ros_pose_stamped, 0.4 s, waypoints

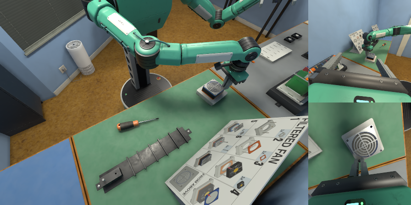R 666 128 79, -1 0 -100, -97 23 1, 7. L 542 466 324, 52 -83 -18, -85 -48 -23, 110. Base. Camera 884 -405 630, -49 27 -83, 53 85 -4
right_pose: {position: {x: 0.6665, y: 0.1276, z: 0.0787}, orientation: {x: 0.620, y: -0.784, z: -0.003, w: 0.001}}
right_gripper: {position: 0.0073}
left_pose: {position: {x: 0.5417, y: 0.4661, z: 0.3243}, orientation: {x: 0.623, y: -0.451, z: 0.592, w: 0.241}}
left_gripper: {position: 0.1100}
base: {forward: 0.0000, left: 0.0000, turn_left: 0.000}

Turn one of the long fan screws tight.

right_pose: {position: {x: 0.6663, y: 0.1280, z: 0.0790}, orientation: {x: 0.598, y: -0.801, z: -0.003, w: 0.002}}
right_gripper: {position: 0.0223}
left_pose: {position: {x: 0.5417, y: 0.4660, z: 0.3242}, orientation: {x: 0.623, y: -0.452, z: 0.592, w: 0.240}}
